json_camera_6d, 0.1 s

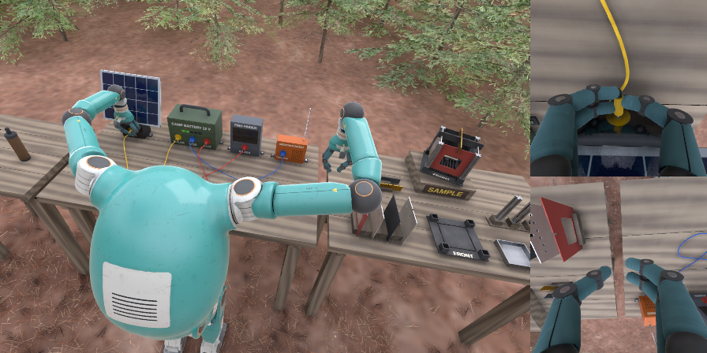R 260 -33 1091, -8 72 69, -99 -16 6, 20, tips 0 -19 145, 12 18 147, -12 18 147. L -688 -215 1480, -7 69 72, -98 -17 7, 3, tips 0 12 128, 12 -7 129, -12 -10 131. Base. Camera 950, 8 -73 -68
{"right": {"position": [0.260, -0.033, 1.091], "rotation": [-0.153, 0.674, -0.723, -0.985, -0.161, 0.058], "gripper": 0.020, "thumb": [0.000, -0.019, 0.145], "index": [0.012, 0.018, 0.147], "middle": [-0.012, 0.018, 0.147]}, "left": {"position": [-0.688, -0.215, 1.480], "rotation": [-0.170, 0.701, -0.692, -0.983, -0.170, 0.069], "gripper": 0.003, "thumb": [0.000, 0.012, 0.128], "index": [0.012, -0.007, 0.129], "middle": [-0.012, -0.010, 0.131]}, "base": [0.000, 0.000, 0.000]}

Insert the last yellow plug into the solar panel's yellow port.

{"right": {"position": [0.260, -0.034, 1.092], "rotation": [-0.153, 0.673, -0.724, -0.985, -0.161, 0.059], "gripper": 0.020, "thumb": [0.000, -0.019, 0.145], "index": [0.012, 0.018, 0.147], "middle": [-0.012, 0.018, 0.147]}, "left": {"position": [-0.686, -0.227, 1.486], "rotation": [-0.172, 0.725, -0.667, -0.983, -0.168, 0.071], "gripper": 0.000, "thumb": [0.000, -0.010, 0.111], "index": [0.012, 0.011, 0.117], "middle": [-0.012, 0.011, 0.116]}, "base": [0.000, 0.000, -0.001]}
